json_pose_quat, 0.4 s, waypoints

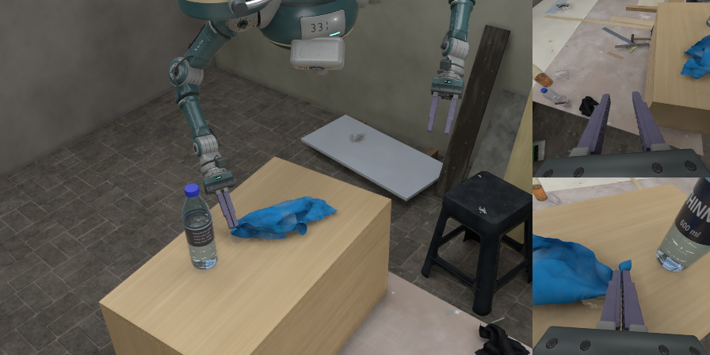R 308 -341 416, 77 6 -64, 8 -100 0, 2. L 341 242 583, 59 -49 -64, -64 -77 0, 34. Camera 1634 -569 1549, -78 20 -59, 30 95 -8
{"right": {"position": [0.308, -0.341, 0.416], "rotation": [0.018, -0.904, -0.037, -0.425], "gripper": 0.002}, "left": {"position": [0.341, 0.242, 0.583], "rotation": [0.144, 0.852, -0.310, 0.397], "gripper": 0.034}}

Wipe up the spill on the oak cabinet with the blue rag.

{"right": {"position": [0.293, -0.394, 0.411], "rotation": [-0.019, -0.905, 0.036, -0.423], "gripper": 0.004}, "left": {"rotation": [0.147, 0.851, -0.315, 0.395]}}
